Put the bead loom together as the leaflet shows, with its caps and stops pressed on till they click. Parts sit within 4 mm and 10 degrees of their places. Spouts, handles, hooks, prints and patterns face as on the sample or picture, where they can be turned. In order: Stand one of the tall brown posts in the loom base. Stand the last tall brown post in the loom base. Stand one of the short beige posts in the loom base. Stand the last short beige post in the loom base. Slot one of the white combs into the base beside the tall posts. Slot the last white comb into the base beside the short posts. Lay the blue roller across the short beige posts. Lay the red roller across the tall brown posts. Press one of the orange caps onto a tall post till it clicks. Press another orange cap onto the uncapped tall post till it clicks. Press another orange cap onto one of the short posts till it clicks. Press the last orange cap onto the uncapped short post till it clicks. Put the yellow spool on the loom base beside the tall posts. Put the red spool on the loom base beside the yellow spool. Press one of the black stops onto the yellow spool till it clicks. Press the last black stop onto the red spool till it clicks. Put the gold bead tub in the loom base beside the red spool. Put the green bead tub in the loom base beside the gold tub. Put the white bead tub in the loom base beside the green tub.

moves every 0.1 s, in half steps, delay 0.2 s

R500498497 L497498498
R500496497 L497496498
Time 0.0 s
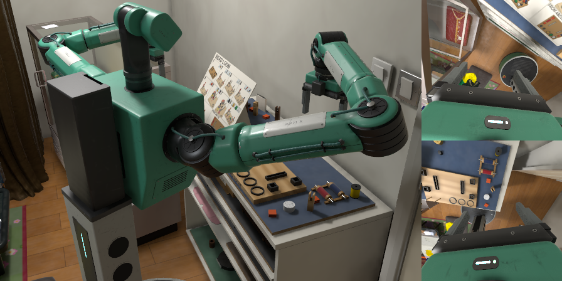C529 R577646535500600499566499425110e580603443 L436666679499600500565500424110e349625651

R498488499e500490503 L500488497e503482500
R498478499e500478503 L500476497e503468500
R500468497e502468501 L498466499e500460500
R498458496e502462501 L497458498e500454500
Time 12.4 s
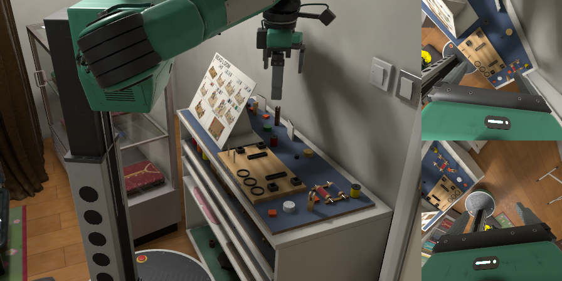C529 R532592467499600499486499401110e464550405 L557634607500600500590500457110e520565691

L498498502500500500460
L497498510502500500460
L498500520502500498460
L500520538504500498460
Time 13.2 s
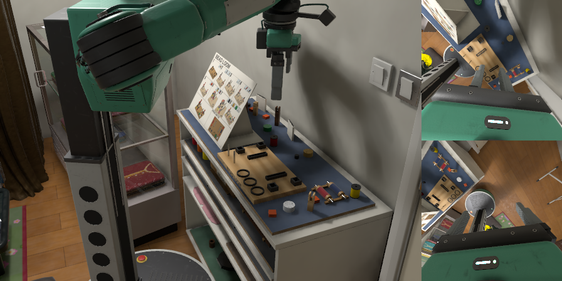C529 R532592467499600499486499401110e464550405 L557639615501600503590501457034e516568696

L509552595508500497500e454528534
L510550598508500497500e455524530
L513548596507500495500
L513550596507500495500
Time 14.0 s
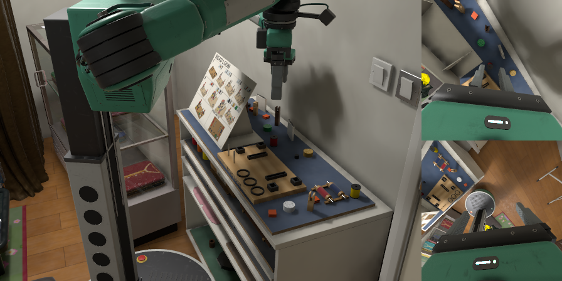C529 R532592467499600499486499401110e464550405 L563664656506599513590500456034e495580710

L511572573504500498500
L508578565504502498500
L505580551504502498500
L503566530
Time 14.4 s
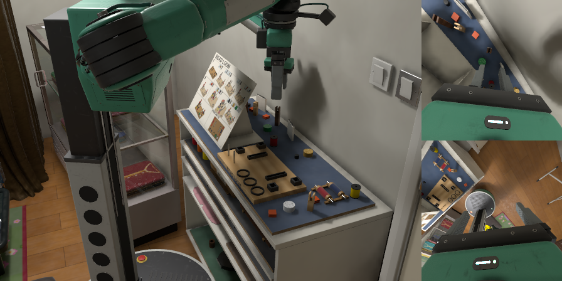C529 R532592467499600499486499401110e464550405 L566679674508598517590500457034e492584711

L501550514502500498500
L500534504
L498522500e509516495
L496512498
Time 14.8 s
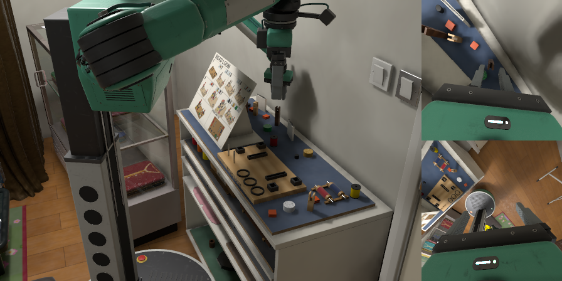C529 R532592467499600499486499401110e464550405 L567695682508598519590501456034e496587710

hold
hold
L498498500
hold
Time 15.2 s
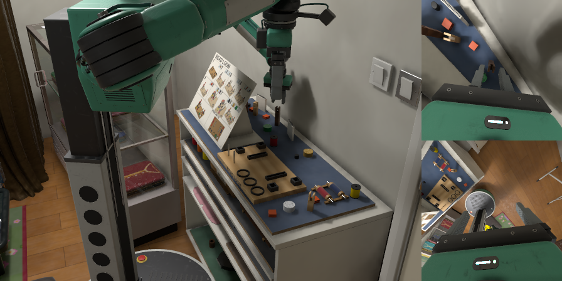C529 R532592467499600499486499401110e464550405 L567698682509598519590500456034e497589709

hold
hold
hold
L498496498
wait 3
L498512498500502498500
L498528498
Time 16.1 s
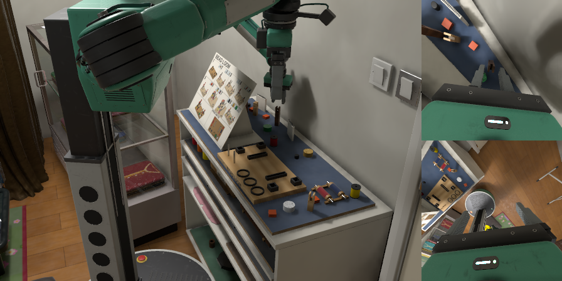C529 R532592467499600499486499401110e464550405 L567698682509598519590500456034e497589709

L498540500500502500500
L500544500500502500500
L500538498
L498528498
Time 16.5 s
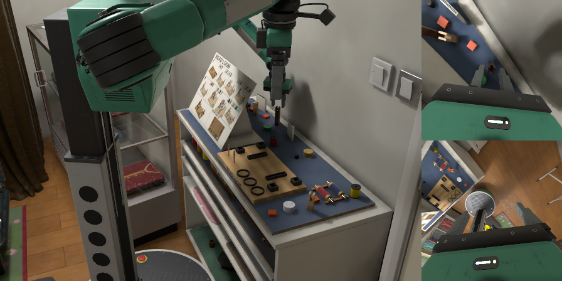C529 R532592467499600499486499401110e464550405 L567704681509598519589500455034e499591708

L496514500
hold
hold
L498498498500500500475
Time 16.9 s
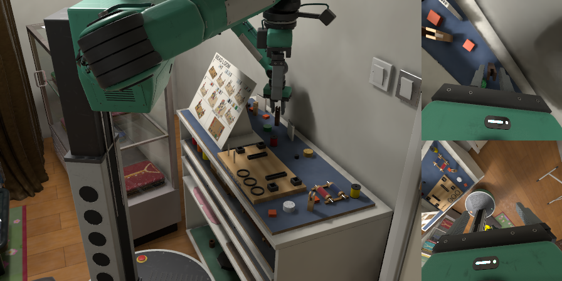C529 R532592467499600499486499401110e464550405 L567711681509598519589500454034e502594706

hold
hold
hold
hold
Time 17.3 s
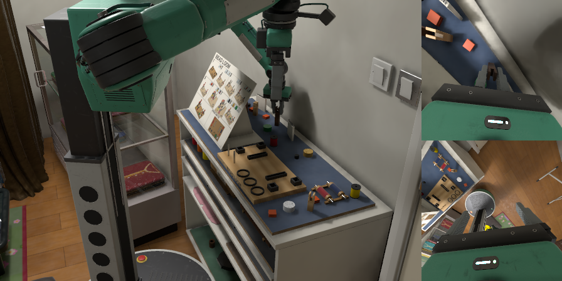C529 R532592467499600499486499401110e464550405 L567711681509598518589500454018e502594706

hold
L498476498
L497454494500502500500
L494434475500506500500
L490424455500512502500e487474509
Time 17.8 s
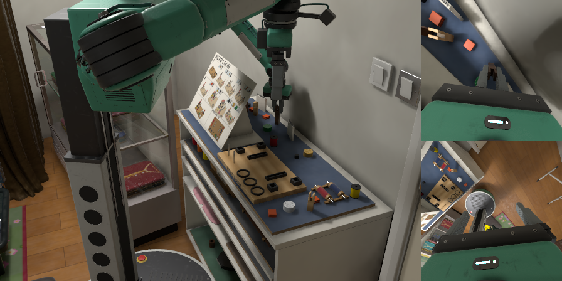C529 R532592467499600499486499401110e464550405 L568708681510598518589500454017e501593706

L486422436502516504500
L484426422502520504500
L480432416502524504500
L477438411502528504500
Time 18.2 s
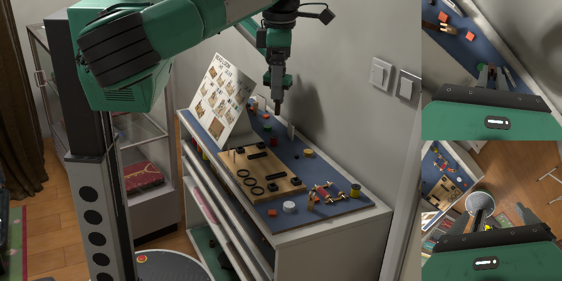C529 R532592467499600499486499401110e464550405 L565692670510598518584502445017e497588709

L473444409500530504500e523484490
L467450408500532504500e527486487
L459462407500534504500e532492483
L453476405500532502500e538496480
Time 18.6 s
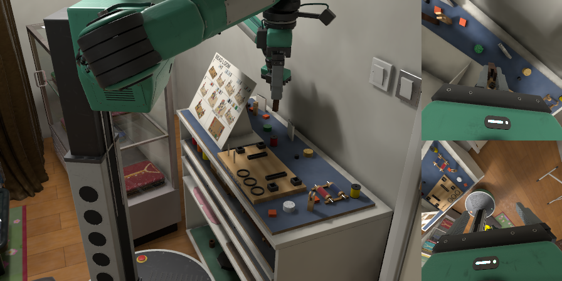C529 R532592467499600499486499401110e464550405 L560678650511598516570504428017e500586708

L445494410500528500500e545500472
L436514417500526500500e547506471
L426532432498522500500
L419544446496518498500
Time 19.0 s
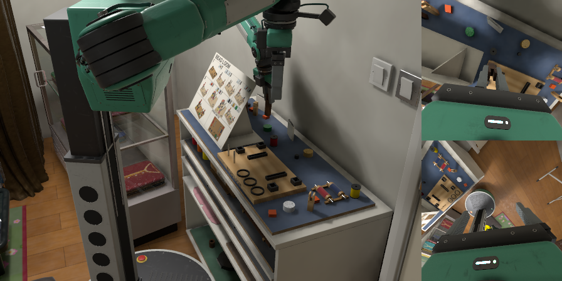C529 R532592467499600499486499401110e464550405 L549675630514598514551505414017e507585703

L418552460496514496500
L419556470496512496500
L436552480496510498500
L455546487496508498500
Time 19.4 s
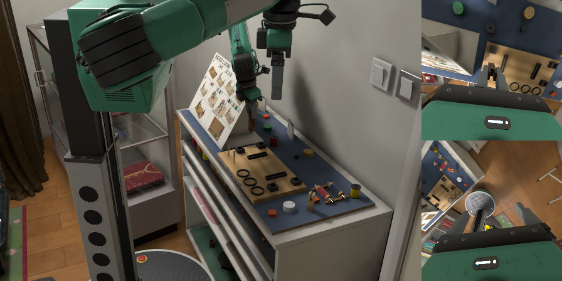C529 R532592467499600499486499401110e464550405 L532685619518598510539502408017e514591698

L476536496
L490530499
L496526502e498520498
L498522502e494522499
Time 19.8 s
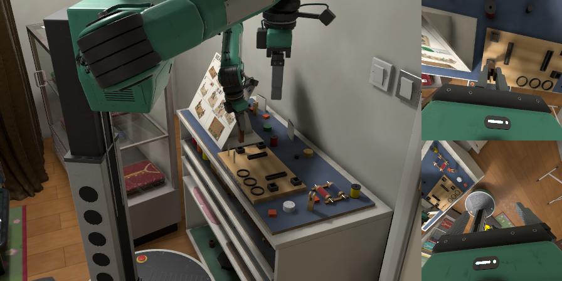C529 R532592467499600499486499401110e464550405 L524695617520598507535500406017e515599696

L498512502
L498504500
hold
hold
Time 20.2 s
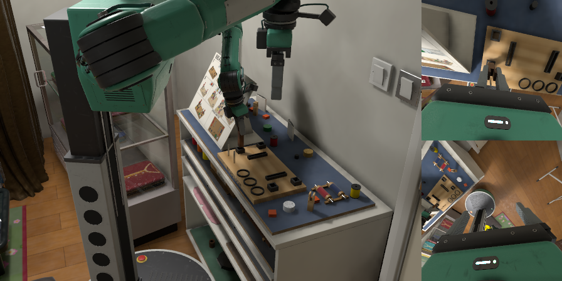C529 R532592467499600499486499401110e464550405 L523699617519598507535500406017e515603696

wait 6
L498500502
hold
hold
hold
hold
L496500502500502498500
L496504502
L496508500
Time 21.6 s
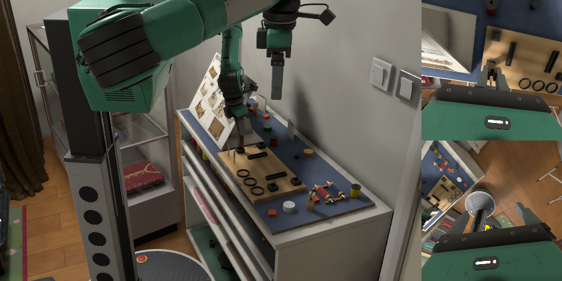C529 R532592467499600499486499401110e464550405 L523699617520598507535500406017e515603696

L498508500
L498508500
L498510500
L498510502
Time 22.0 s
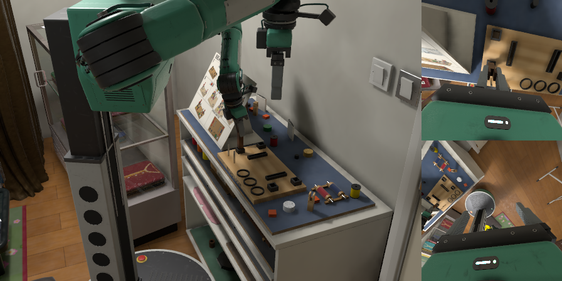C529 R532592467499600499486499401110e464550405 L523701617520598507534499406017e515604696

L498510502
L498512502
L500514502
L500516502
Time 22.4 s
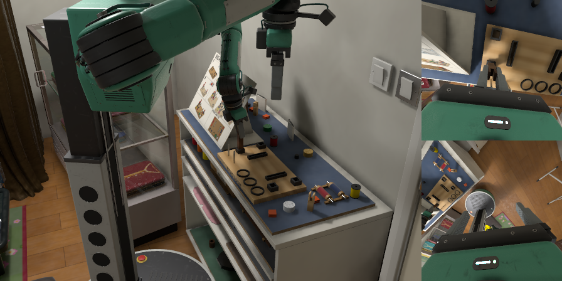C529 R532592467499600499486499401110e464550405 L523703617521598507534499406017e515605695

L500518502
L498518502
L498518502
L500518502
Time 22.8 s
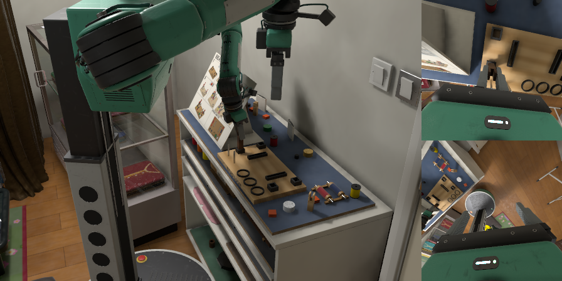C529 R532592467499600499486499401110e464550405 L523704617520598507534499406017e515606695

L500518502
L498522504
L500500502
hold
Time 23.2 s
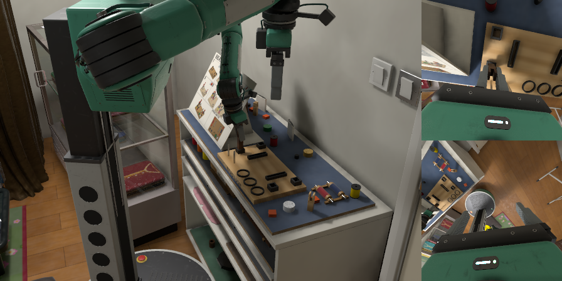C529 R532592467499600499486499401110e464550405 L523706617521598507534500406017e516607694

hold
hold
hold
hold
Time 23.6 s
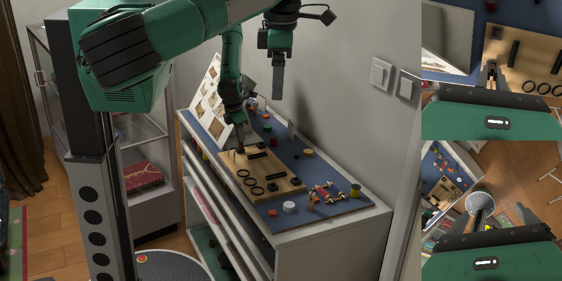C529 R532592467499600499486499401110e464550405 L523706617520598507534500406017e515607694

L498498502500500500511
hold
hold
hold
